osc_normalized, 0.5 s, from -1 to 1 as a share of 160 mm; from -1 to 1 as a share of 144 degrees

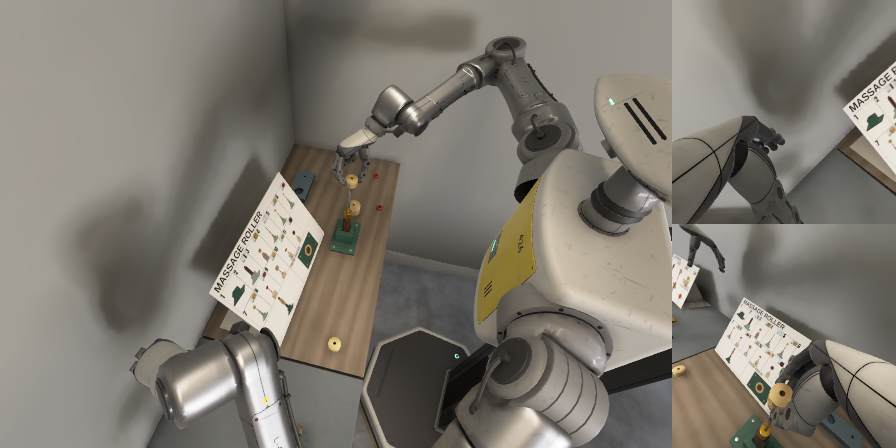R 511 -220 295, -16 27 -95, 86 51 0, 28, tips 15 28 134, 26 72 136, 7 72 135, -11 46 60. L 582 398 340, 0 0 -100, -100 0 0, 104, tips 9 10 133, 25 -112 135, 7 -113 135, -11 -113 131. Base. Camera 302 432 982, 21 -56 -80, -91 -40 4

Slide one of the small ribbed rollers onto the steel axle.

[0.003, 0.000, -0.438, 0.000, 0.000, 0.000, 0.75, -0.003, -0.005, -0.006, 0.000, 0.000, 0.000, 0.000, 0.000, 0.000, 0.000, 0.000, 0.000, 0.003, 0.000, -0.001, 0.000, 0.000, 0.000, -1.00, 0.000, 0.000, 0.000, 0.000, 0.000, 0.000, 0.000, 0.000, 0.000, 0.000, 0.000, 0.000, 0.000, 0.000, 0.000]
